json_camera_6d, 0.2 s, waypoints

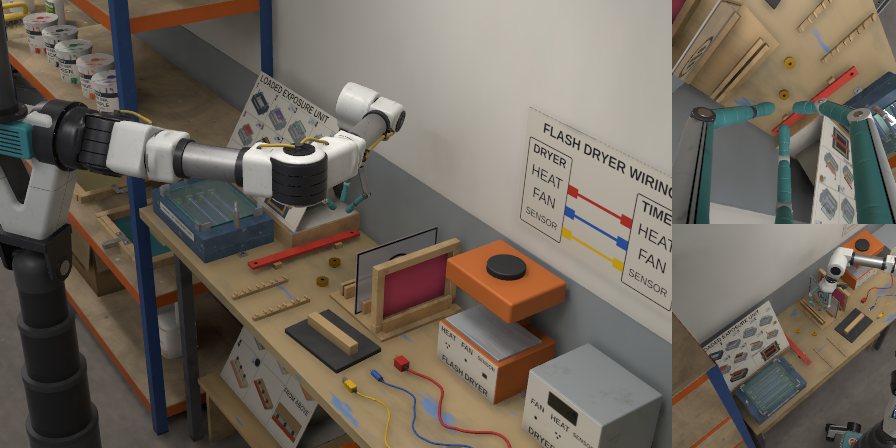R 14 -46 2260, -10 70 71, -75 -52 41, 25, tips 0 -19 199, 17 9 199, -16 10 199. Base. Camera 1331, 1 -86 -50
{"arm": {"position": [0.014, -0.046, 2.260], "rotation": [-0.658, 0.485, -0.576, -0.746, -0.524, 0.411], "gripper": 0.025, "thumb": [0.000, -0.019, 0.199], "index": [0.017, 0.009, 0.199], "middle": [-0.016, 0.010, 0.199]}, "base": [0.000, 0.000, 0.000]}

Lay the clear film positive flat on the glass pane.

{"arm": {"position": [0.079, -0.028, 2.233], "rotation": [-0.792, 0.335, -0.511, -0.588, -0.643, 0.490], "gripper": 0.026, "thumb": [0.000, -0.019, 0.199], "index": [0.017, 0.009, 0.199], "middle": [-0.017, 0.009, 0.199]}, "base": [0.000, 0.000, 0.000]}
